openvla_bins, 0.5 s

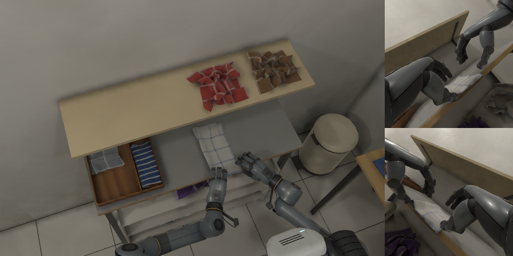R 206 159 1572, -59 -13 80, -47 -75 -47, 43, tips 16 18 123, 26 77 124, 6 77 124, -15 77 121. L 115 204 1559, 6 -33 94, -10 94 34, 43, tips 17 -17 124, 26 -76 125, 6 -76 125, -15 -77 121. Base. Camera 1501, 3 -48 -88

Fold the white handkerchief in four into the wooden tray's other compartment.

112 151 158 130 128 133 118 128 128 128 128 128 128 128 128 128 128 128 128 125 132 159 131 130 131 117 128 128 128 128 128 128 128 128 128 128 128 128 128 128 128
